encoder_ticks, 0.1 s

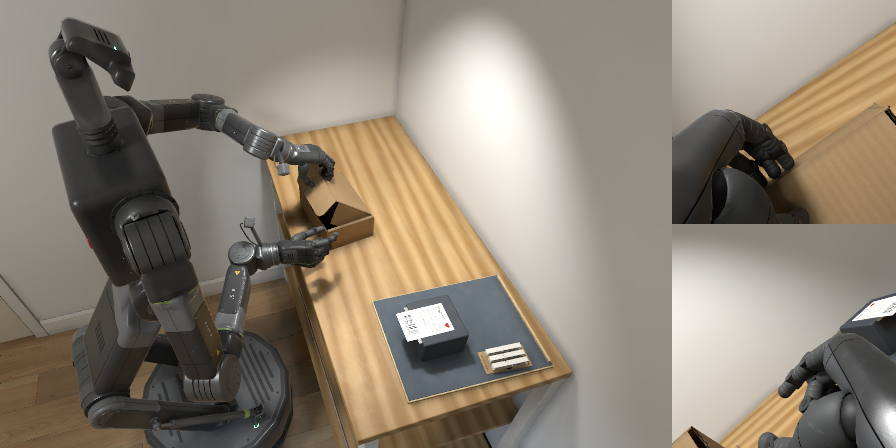R joints -2 24 -52 119 -77 -74 155, 404 -125 141, 94 30 -15, 32 -91 25, 20, tips 15 22 125, 15 71 125, 6 43 73, -10 41 65, -22 40 58. L joints 62 29 -74 118 19 -89 72, 471 42 166, 24 -2 -97, -97 10 -24, 35, tips 15 -23 124, 21 -72 125, 4 -73 125, -12 -69 122, -27 -70 109. Torso joints 349. Base. Camera 22 -883 1048, 33 61 -72, 87 -49 -1
2031,2316,1461,3402,1176,1202,3811,20,15,22,125,15,71,125,6,43,73,-10,41,65,-22,40,58,2749,2377,1207,3396,2264,1037,2870,35,15,-23,124,21,-72,125,4,-73,125,-12,-69,122,-27,-70,109,349,0,0,2048

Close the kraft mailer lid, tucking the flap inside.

2031,2315,1462,3400,1175,1201,3811,20,15,22,124,15,71,125,6,43,73,-10,40,66,-22,40,59,2708,2395,1149,3434,2087,1065,2927,32,15,-24,124,21,-71,125,4,-72,125,-12,-68,122,-27,-70,109,349,0,0,2048
